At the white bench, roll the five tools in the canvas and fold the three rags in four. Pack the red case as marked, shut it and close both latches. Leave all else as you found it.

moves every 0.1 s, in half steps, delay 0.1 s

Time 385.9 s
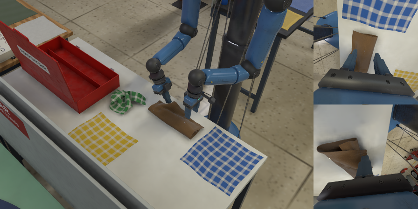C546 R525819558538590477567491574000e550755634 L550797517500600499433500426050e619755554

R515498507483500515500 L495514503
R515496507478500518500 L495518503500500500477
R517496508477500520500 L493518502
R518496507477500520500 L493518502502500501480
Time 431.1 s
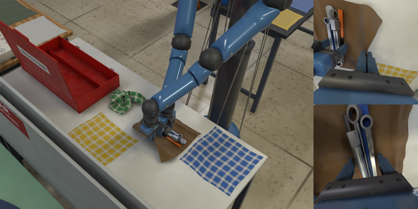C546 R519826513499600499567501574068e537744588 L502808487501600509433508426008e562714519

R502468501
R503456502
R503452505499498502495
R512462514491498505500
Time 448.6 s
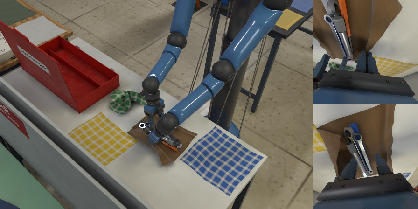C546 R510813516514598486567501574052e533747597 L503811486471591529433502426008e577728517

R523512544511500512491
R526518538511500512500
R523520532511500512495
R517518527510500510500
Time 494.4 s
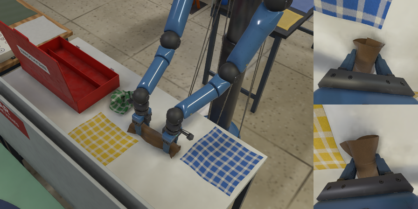C546 R491825514504600497561500579055e523737582 L525825488496600503440500420056e589742531

hold
R500500500500500500496 L500500500500500500496
hold
R500500500501500498506 L500498500500500500506
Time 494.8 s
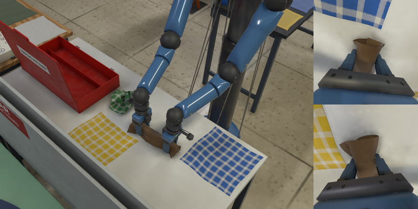C546 R491825514503600497561501579054e523737583 L525825488496600503439500421055e589742531

R500498500
L498500499500500500506
R498498499 L498498499
hold
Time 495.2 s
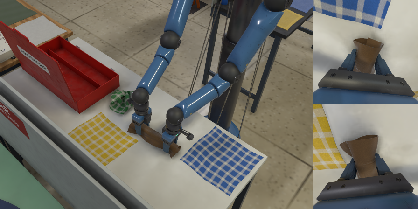C546 R491825514504600497561500579054e523737582 L525825488496600503439500421055e589742531

R500498500500498500506
hold
hold
hold
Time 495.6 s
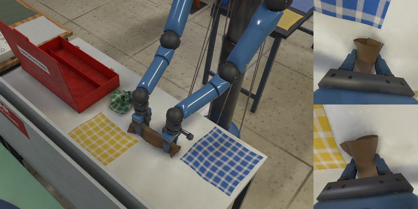C546 R491825514504600497561500579054e523737582 L525825488496600503439500421055e589742531

hold
R498498499500500500509 L497498498500498500508
R497496498500500500510 L495498496502498501510
R495496496500498500505 L497498495502500501504
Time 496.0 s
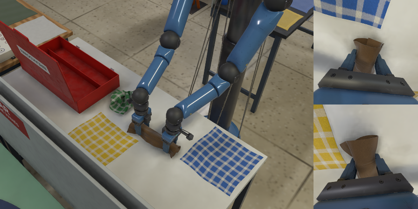C546 R491825514504600497561500579054e522737582 L524825488496600503439500421055e589742531

R497496495498498499506 L497496495500500500510
R498496496 L498496496
R497496498500500500508 L498498499500498500513
R497496498 L498496499
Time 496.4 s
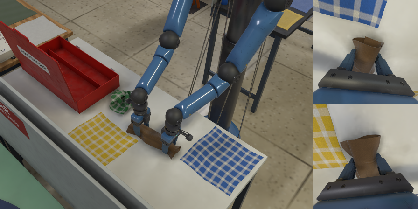C546 R490824513505600497560500580059e522736581 L524824487496600504439500421059e588741530

R498496499 L497494498
R498496499
R500498500
hold
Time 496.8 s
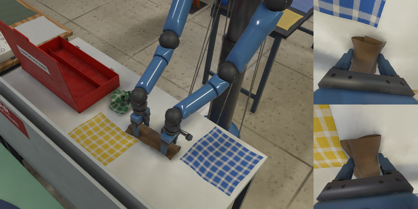C546 R489824513504600497560500580072e521735581 L523824486496600504440500420072e587740529

L502500501
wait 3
R500494500 L500494500
R500486500 L500486500
R502480501 L502480501
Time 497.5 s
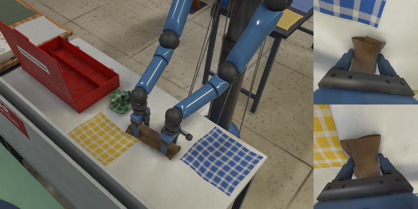C546 R490823513504600497560500580072e522736581 L523823486496600504440500420072e587741529

R502476501500500500503 L502476501500502500503
R500474500 L502474501
R500474500 L500474500
R502476501 L500474500
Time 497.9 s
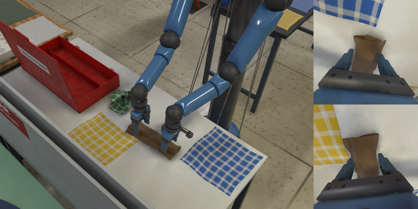C546 R490818513504600497560500580072e523737583 L524818487496600504439500421074e589742530

R500478500500500500503 L500476500498500499500
R500480500 L502482501
R500486500 L500486500
R500492500 L500492500
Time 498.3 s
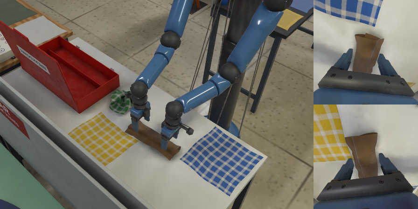C546 R490813513504600497560500580075e523739584 L524813486496600503439500421075e590743531

hold
R500500500
hold
R502498501500502503494 L500496500500500500495
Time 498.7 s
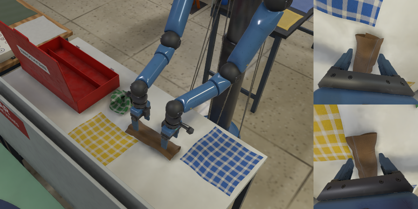C546 R490812513504600497560500580075e523739584 L524812486496600503439500421075e590743531

R507486513499504504500 L502486504498502503500
R513474526496506505484 L507474508493506505484
R518462538494508508500 L511462512491510505500
R522452546494510511483 L513452513491510505487
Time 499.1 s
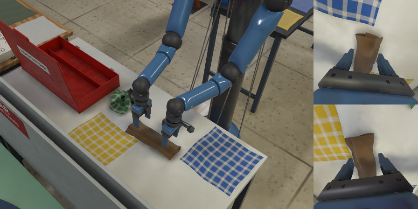C546 R491810515502600496563502578066e526742589 L524810487495600501437497422063e592744533

R525450548493512512500 L514448514488510506500
R525450548493512512490 L513450513488510506489
R523450549494512511500 L511452512489510507500
R521452545495512509495 L511452512491510505495
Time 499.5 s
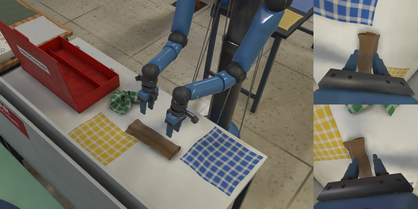C546 R496799526492599490568513572039e535750604 L527798490490599492432487428039e599748539

R517462537495510506500 L510462510492510504500
R513474526496506505500 L505474507495506503500
R507486513499502504500 L502486504
R502496504
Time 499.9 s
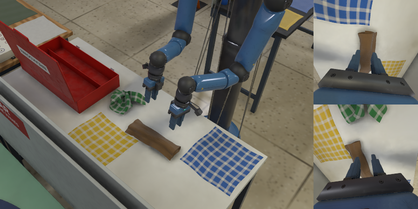C546 R500790534486598487572520566034e539753613 L529790492485598487428480434034e603750542

L500500500500500500500
hold
B500500501
L500500500 B500501508
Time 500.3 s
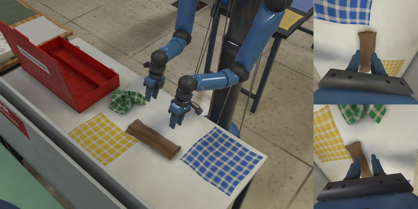C546 R500790535485598487572520566034e540753613 L529789492485598487428480434034e603750542

B500502520
B501502534
B501503547
L502500497 B501504557
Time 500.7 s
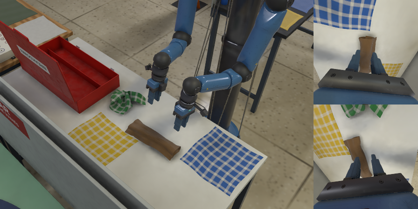C546 R505789529486598486568520570034e540753609 L536789488486598486432480430034e607750542

B501505565
B501505569
B501506571
B501505569
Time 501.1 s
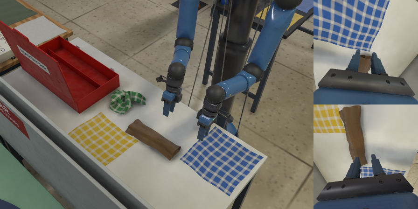C546 R524790509488598484553520582034e543753596 L563789475489598484447480418034e621750543

B501505565
B501504557
B501503547
B501502535
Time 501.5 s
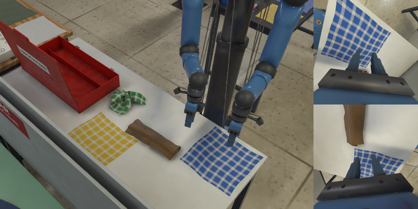C546 R547790494492598482536520591034e548753582 L592789469492598482465480409034e636750547

B500502522
hold
hold
hold
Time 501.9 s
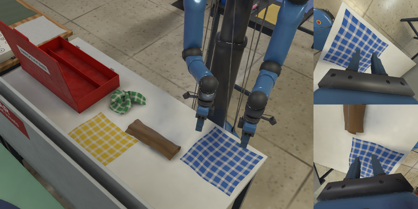C546 R556790490493598481529520594034e551753578 L603789468493598481471480406034e641750549

hold
hold
hold
R502502501 L501502498
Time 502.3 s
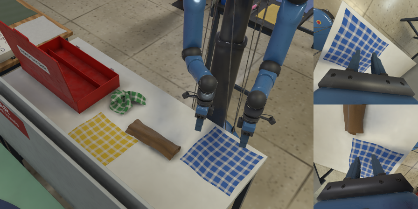C546 R556790490493598481529520594034e550753578 L602789468494598481471480406034e641750549

R505512504503506500500 L502512494503506500500
R508524506505512497500 L506524489505512497500
R511536506507518495500 L509536482507518495500
R514544508509522495500 L510544475508522496500
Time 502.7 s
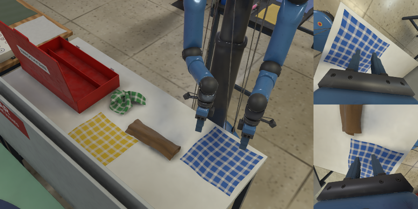C546 R557792491494598483534518593034e551753578 L603792467494598484467482407034e640750547

R515548510509524495500 L512548472509524495500
R515548510509524495500 L511548473509524495500
R514548511509522495500 L512548476509524495500
R514546511508522493497 L512546476507524495500
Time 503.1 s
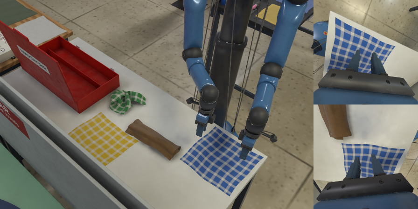C546 R560803493495600491550510586034e551753577 L605803461495600492450491414034e639747540

R511548509507520495500 L510548478507520495500
R509550507507516495500 L509550482507516495500
R506548505505512497500 L507548488504512498500
R503544502502508497500 L505544491501506498500
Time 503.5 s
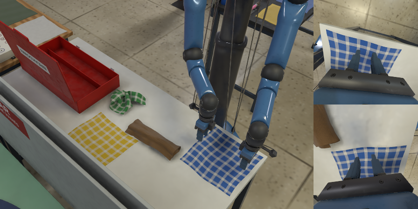C546 R563814495498600498563503578031e552752575 L608814456499600498437498423034e637742531

R502538501501504498500 L502536494501504498500
R500528503501502498500 L501528498501504498500
R500514503501502498500 L501514498
L500504500
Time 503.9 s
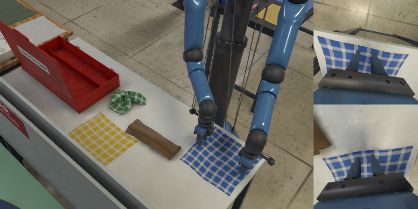C546 R563823495500600500566500575031e552752574 L609823455500600500433500425034e635738525

hold
hold
R502506501 L500504500
R500512503 L500510500
R499514502 L499512502
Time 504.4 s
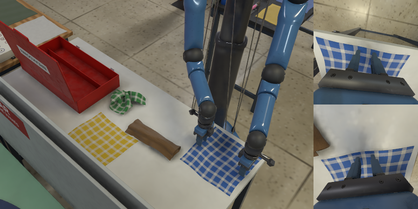C546 R563824496500600500567500575031e552752573 L609824455500600500433500425034e635738525

R499512502 L499510502
R500506503 L500506500
hold
hold
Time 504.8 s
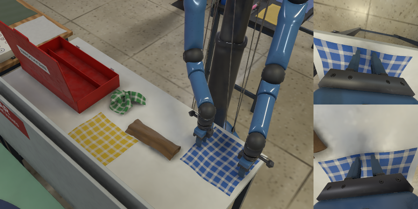C546 R563826496500600500566500575031e552752573 L608826455500600500433500425034e635737524

hold
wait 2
R500502500 L499502502
R500504500
L500502500
